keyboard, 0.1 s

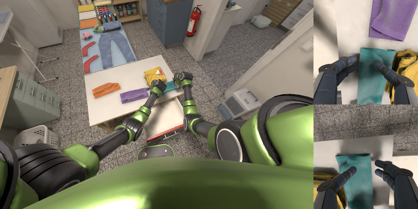R 178 804 607, -4 99 11, 38 11 -92, 42, tips 0 -30 145, 12 29 147, -12 29 147. L -14 804 533, -4 99 12, -36 -12 92, 41, tips 0 29 145, 12 -28 147, -12 -28 147. Base. Head -9 63. Camera 1683, 0 89 45, 100 0 0

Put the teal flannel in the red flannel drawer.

R> f5 w1 L> f5 w1
